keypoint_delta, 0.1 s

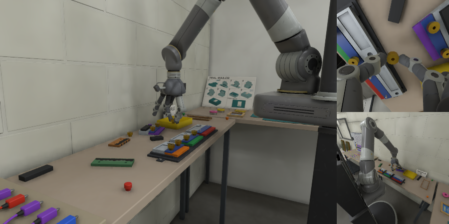R 25 194 997, 1 100 4, -58 -2 81, 21, tips 0 -23 176, 30 111 167, 0 21 178, -30 113 167. Base. Camera 1085, 0 17 99, 100 -1 0

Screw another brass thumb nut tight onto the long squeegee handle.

R512500501500499517504501480t500503499i500500500m500494498r500505496 B500500500
